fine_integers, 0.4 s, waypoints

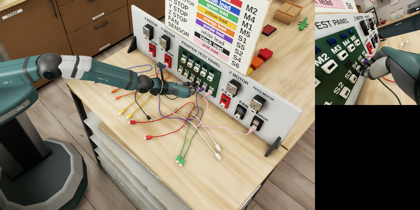R 583 718 77, -2 90 -44, 100 3 0, 4, tips 18 33 125, 16 60 127, 6 45 63. Base. Camera 1091 33 1009, -45 42 -78, 69 73 -1
58259,71796,7669,-15109,-15546,-9433,422,1802,3346,12521,1565,6031,12671,642,4505,6318,0,0,0

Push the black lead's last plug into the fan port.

58372,71618,7641,-15086,-15553,-9431,885,1562,2971,12484,1507,6369,12525,649,4280,7225,3,0,-11
